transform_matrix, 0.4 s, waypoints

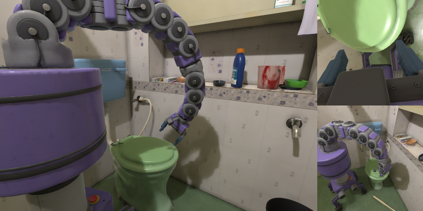R 416 -291 565, 18 51 -84, -28 -79 -54, 94. Base. Camera -323 -450 930, 93 27 -26, 28 -96 0
matrix: 0.942 -0.281 0.182 0.416 -0.335 -0.791 0.512 -0.291 0.000 -0.544 -0.839 0.565; gripper: 0.094
base: 0.000 0.000 0.000

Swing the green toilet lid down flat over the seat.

matrix: 0.942 -0.281 0.182 0.416 -0.335 -0.790 0.513 -0.289 -0.001 -0.544 -0.839 0.564
